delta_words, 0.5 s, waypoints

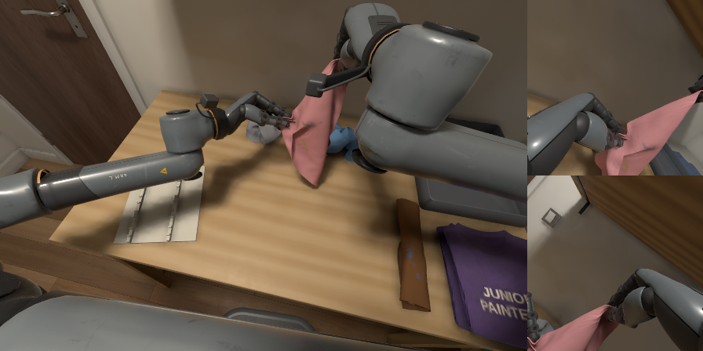R 134 222 394, 3 82 58, 3 -58 81, 0, tips 16 39 125, 24 53 126, 6 50 126, -13 48 121. L 45 370 415, 95 30 -12, -13 1 -99, 0, tips 15 -37 125, 24 -51 125, 6 -52 125, -13 -48 121. Base. Head 8 55. Camera 580, 0 82 57, 100 0 0

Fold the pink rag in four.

R right 0t503519493i499490496m500493497r500500500 L down 3 near 1 open 29t502513499i502481500m500482499r498479500
